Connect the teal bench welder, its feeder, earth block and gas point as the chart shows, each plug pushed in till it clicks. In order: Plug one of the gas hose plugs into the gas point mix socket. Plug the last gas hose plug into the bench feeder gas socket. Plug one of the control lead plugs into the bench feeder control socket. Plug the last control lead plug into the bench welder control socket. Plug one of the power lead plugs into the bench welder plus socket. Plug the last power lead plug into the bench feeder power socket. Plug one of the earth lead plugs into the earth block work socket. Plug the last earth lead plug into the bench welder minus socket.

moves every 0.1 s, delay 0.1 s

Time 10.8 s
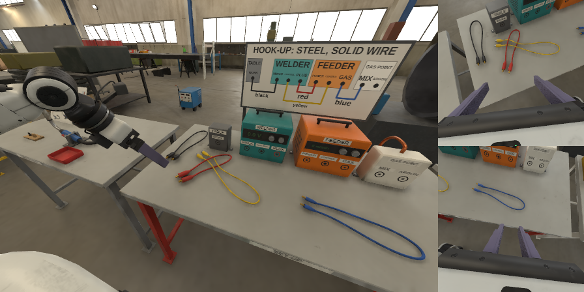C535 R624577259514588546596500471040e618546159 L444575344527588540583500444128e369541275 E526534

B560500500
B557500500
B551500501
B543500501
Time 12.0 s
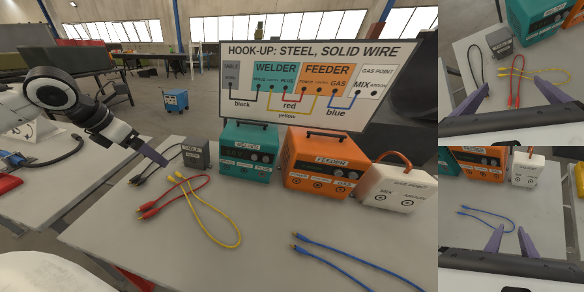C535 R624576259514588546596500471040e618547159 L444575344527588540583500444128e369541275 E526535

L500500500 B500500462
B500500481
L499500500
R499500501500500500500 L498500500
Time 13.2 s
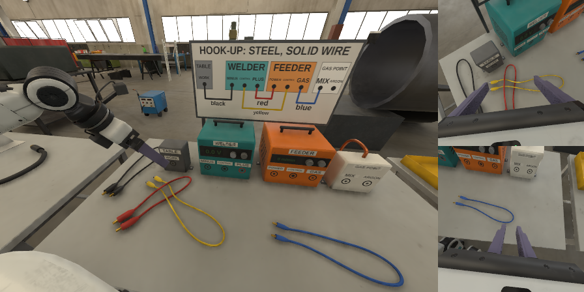C535 R615581265506589545599500488029e621543164 L444575344527588540583500444128e369541275 E526535

R458522533496475500500
R457522533496474500500e510474551
R457522533496474499500
R459522533497475498500
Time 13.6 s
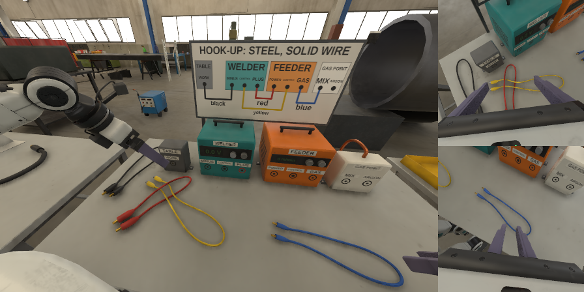C535 R596591280490592537597500526029e627531184 L444575344527588540583500444128e369541275 E526535

R458522532497475498500
R459522532497475498500
R459522533497475498500e486494564
R459522533498474497500
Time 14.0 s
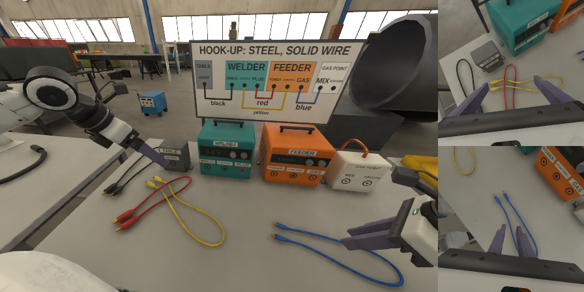C535 R578601294481595525580500561029e626526212 L444575344527588540583500444128e369541275 E526535

R460521533498475497500
R462521532498476497500
R464520530499477497500
R471515524500482497500e472510539
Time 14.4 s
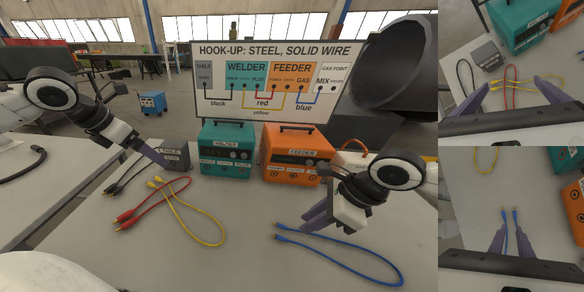C535 R560612308478597512551501586029e615528239 L444575344527588540583500444128e369541275 E526535

R480510517500487498500e479504525
R490505509501493499500e489502512
R498502503
hold
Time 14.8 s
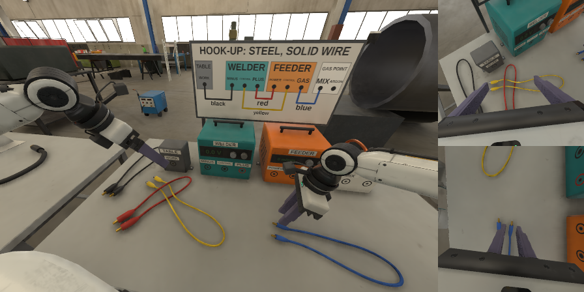C535 R550617316479598506531501595029e606531252 L444575344527588540583500444128e369541275 E526535

hold
hold
hold
R502503500501501504500
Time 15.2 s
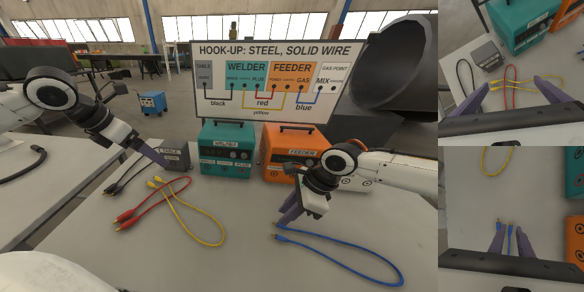C535 R551617316479598507531500595029e606531251 L444575344527588540583500444128e369541275 E526535

R503508500503501509500
R504511499505500514500
R504513499505500516500
R504516499505501514500
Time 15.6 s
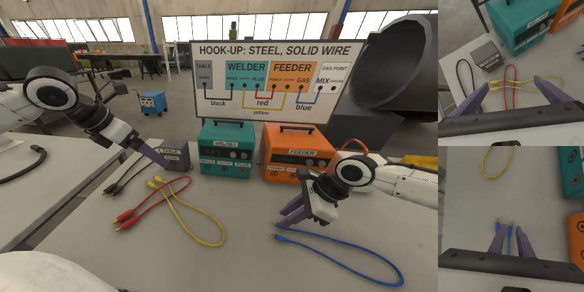C535 R552620316464593512532500595029e611537246 L444575344527588540583500444128e369541275 E526535

R504518500504501511500
R502519500502500506500
R501518500501500502500
R500510500
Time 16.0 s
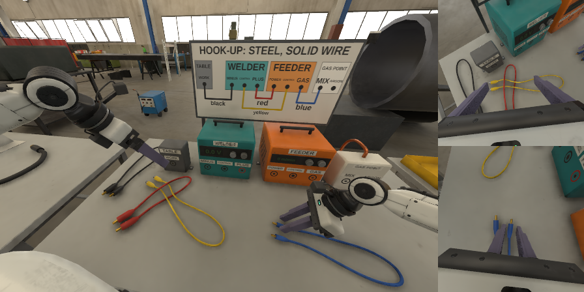C535 R553628316452586516532500595029e616548239 L444575344527588540583500444128e369541275 E526535

hold
R500500500
R500500500500500500471
hold
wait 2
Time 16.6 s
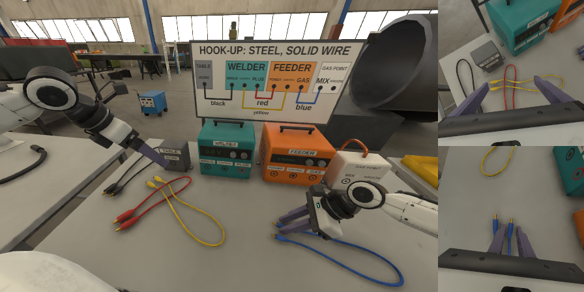C535 R553630316452586517533500595029e616549239 L444575344527588540583500444128e369541275 E526535

hold
hold
hold
hold
R503487500499502496500e500485502
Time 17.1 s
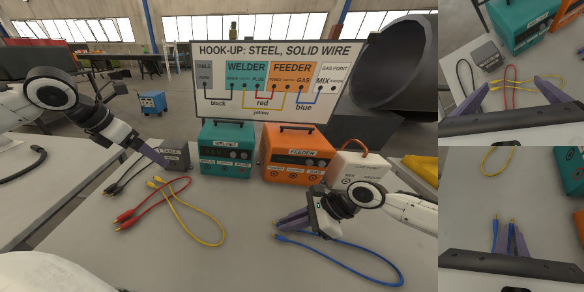C535 R553630316452586517533500595013e616549239 L444575344527588540583500444128e369541275 E526535

R508475501499504493500e501472502
R523475506501512491500
R537483510504520491500
R545489512506525492500
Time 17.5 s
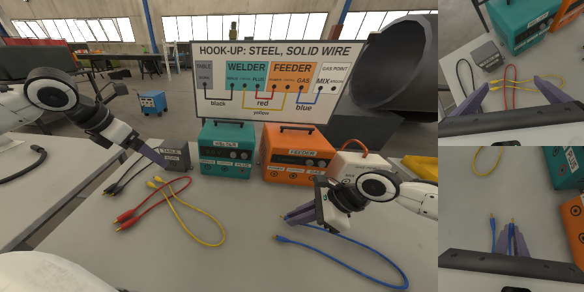C535 R561621317464590524545495589013e617540238 L444575344527588540583500444128e369541274 E526535

R548495512507527493500
R550497512507527492500
R550497512506527491500
R550497511505527491500e499489499
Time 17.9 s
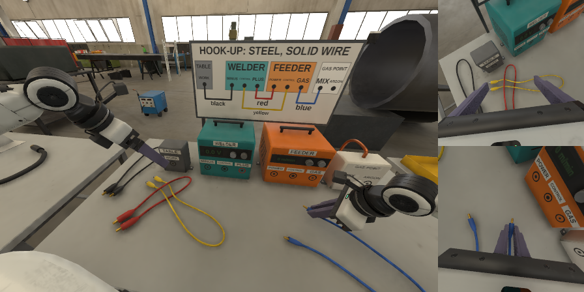C535 R582619323489590543575479563013e621534231 L444575344527588540583500444128e369541275 E526535

R551497510505527490500
R552496509504527489500
R552496508503527489500
R551496507502527489500
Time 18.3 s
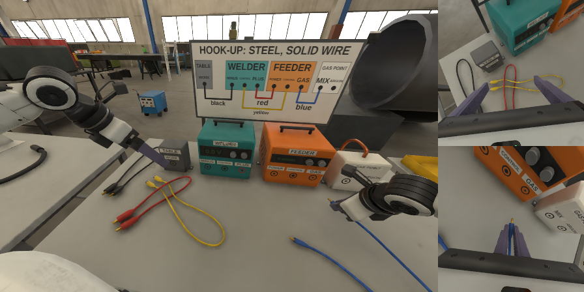C535 R605617327522586547589463526013e620531231 L444575344527588540583500444128e369541275 E526535

R550497508501527489500
R542499515500522491500e481503531
R533501524500516493500
R520503526500510496500
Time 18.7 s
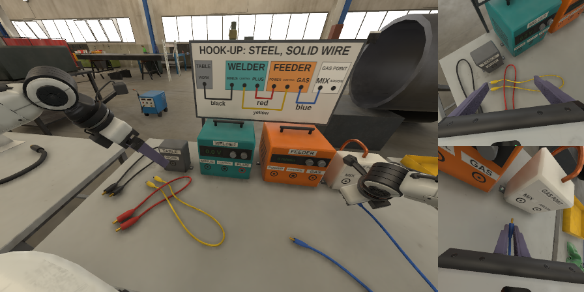C535 R626616333549580535586450493013e614532241 L444575344527588540583500444128e369541275 E526535

R509504523500504498500
R503502514
hold
R499501500
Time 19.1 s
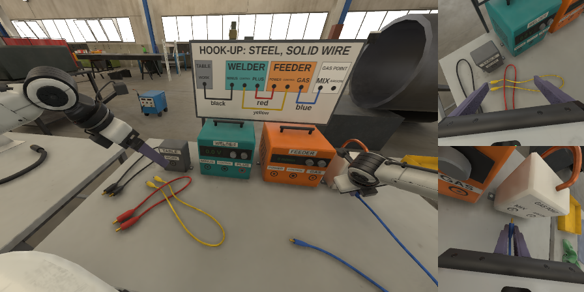C535 R630617341554578532584448487013e607536251 L444575344527588540583500444128e369541275 E526535

hold
hold
hold
R501500507
R502499513
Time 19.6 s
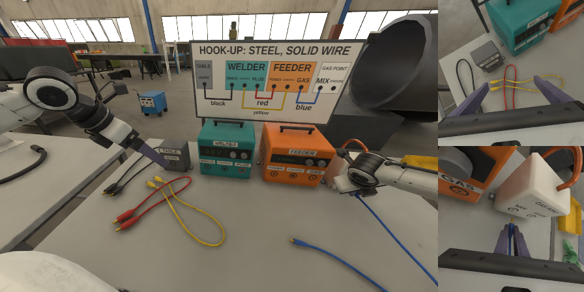C535 R630617341553578532584448488013e607537251 L444575344527588540583500444128e369541275 E526535

R501499514
R501499512
R501500509501500500500
R501500507
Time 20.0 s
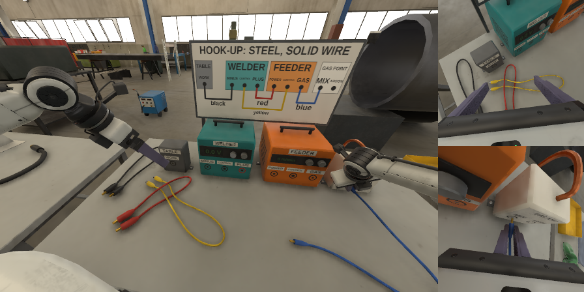C535 R631617347553578532584448488013e603539255 L444575344527588540583500444128e369541275 E526535

R501500507
R503499507
hold
R502500503501500499500
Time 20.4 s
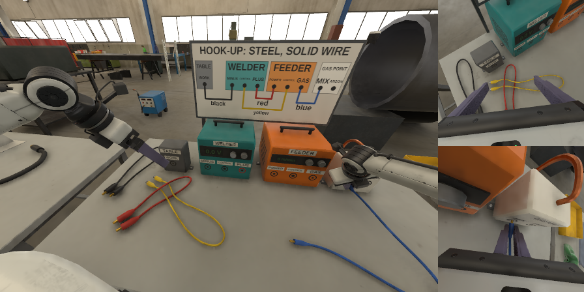C535 R631617349553579532585448488013e601540257 L444575344527588540583500444128e369541275 E526535

hold
hold
R503499504
R503500507
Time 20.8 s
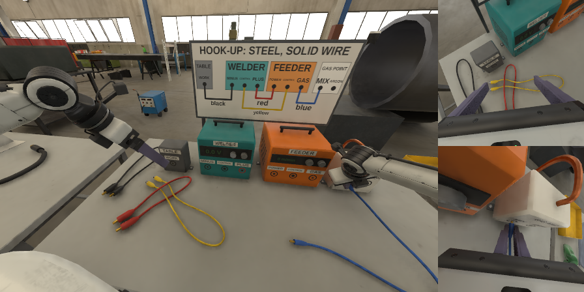C535 R631617350553578532585448488013e601540257 L444575344527588540583500444128e369541275 E526535

R503500510
R504500512
R504500514
R505499516
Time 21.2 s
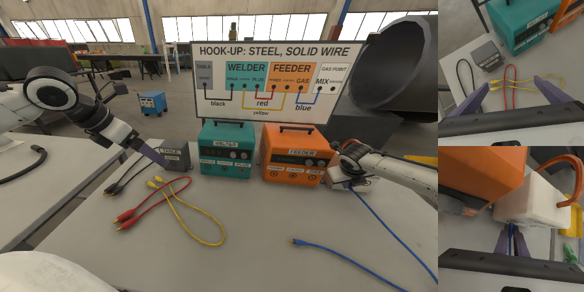C534 R631617351553579530585448488013e599542259 L444575344527588540583500444128e369541275 E526535

R503499513
hold
hold
R503499509 L500501502
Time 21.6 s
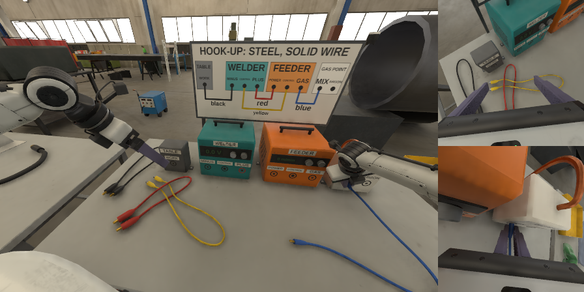C534 R631617352553580529584448487013e597543261 L444575344527588540583500444128e369541275 E526535

R503499504 L501501502
R502499501
R501499497e507493494 Le500500499
hold
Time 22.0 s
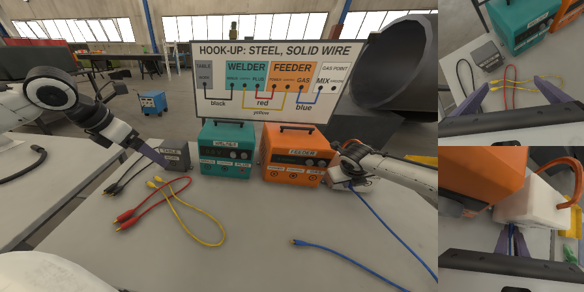C535 R631617351553578532584448487013e599542258 L444575344527588540583500444128e369541275 E526535

hold
hold
R500499497500500500516
hold
hold
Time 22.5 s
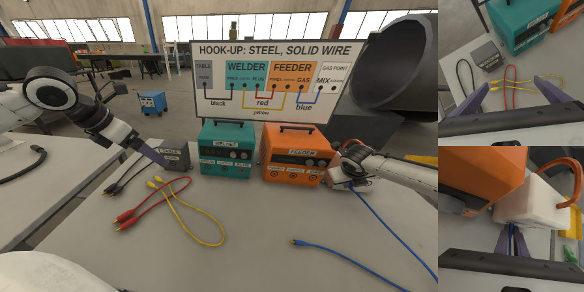C535 R631617351553578533585448488013e600540257 L444575344527588540583500444128e369541274 E526535

hold
hold
hold
R501495497
